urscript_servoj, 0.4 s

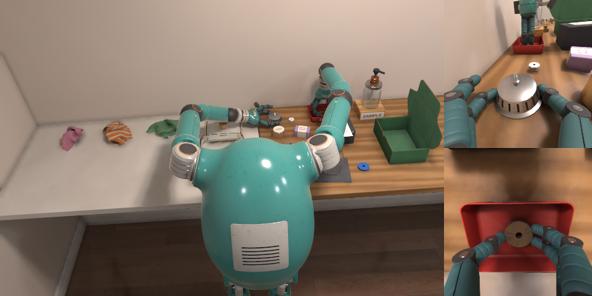R joints 100 51 -85 34 102 -83 -90, 657 -377 21, -1 0 -100, -7 100 0, 41, tips 0 -29 145, 12 29 146, -12 28 146. L joints 104 26 -114 55 -134 -32 -45, 645 -130 19, 24 -92 -31, -97 -21 -14, 78, tips 0 41 146, 12 -69 147, -12 -40 147. Torso joints 433. Base. Camera -953 37 1216, 76 5 -65, 0 -100 -8
servoj([1.7465, 0.8858, -1.4836, 0.5867, 1.7798, -1.4573, -1.5712]) # right
rq_move(173) # right
set_thumb([0.000, -0.029, 0.145]) # right
set_index([0.012, 0.029, 0.146]) # right
set_middle([-0.012, 0.028, 0.146]) # right
servoj([1.8151, 0.4582, -1.9891, 0.9521, -2.3395, -0.5629, -0.7864]) # left
rq_move(96) # left
set_thumb([0.000, 0.041, 0.146]) # left
set_index([0.012, -0.069, 0.147]) # left
set_middle([-0.012, -0.040, 0.147]) # left
set_torso([0.433])
set_base([0.000, 0.000, 0.0000])

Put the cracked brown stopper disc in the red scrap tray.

servoj([1.7498, 0.8788, -1.4863, 0.5752, 1.7760, -1.4593, -1.5621]) # right
rq_move(175) # right
set_thumb([0.000, -0.030, 0.145]) # right
set_index([0.012, 0.030, 0.146]) # right
set_middle([-0.012, 0.029, 0.146]) # right
servoj([1.8101, 0.4521, -1.9912, 0.9468, -2.3433, -0.5594, -0.7922]) # left
rq_move(127) # left
set_thumb([0.000, 0.031, 0.145]) # left
set_middle([-0.012, -0.020, 0.144]) # left
